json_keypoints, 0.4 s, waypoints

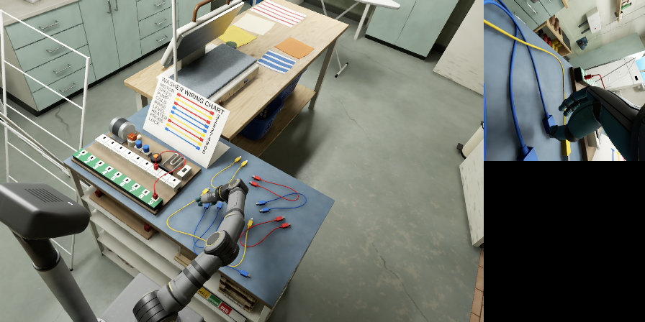R 554 169 937, 26 24 -93, -60 80 4, 30, tips 13 18 105, 18 60 106, 4 60 106. Base. Camera -171 -292 2156, 62 28 -73, 53 -84 12
{"arm": {"points": [523.1, 139.9, 1048.7, 569.4, 149.4, 935.6, 539.4, 188.9, 937.5], "thumb": [13.2, 18.3, 104.7], "index": [18.1, 60.5, 105.6], "middle": [3.5, 60.4, 105.6]}, "base": [0.0, 0.0, 0.000]}

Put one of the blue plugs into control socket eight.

{"arm": {"points": [523.0, 140.1, 1108.7, 569.2, 149.6, 995.6, 539.2, 189.0, 997.5], "thumb": [13.2, 18.5, 104.7], "index": [18.1, 60.5, 105.5], "middle": [3.6, 61.2, 105.6]}, "base": [0.0, -0.2, 0.000]}
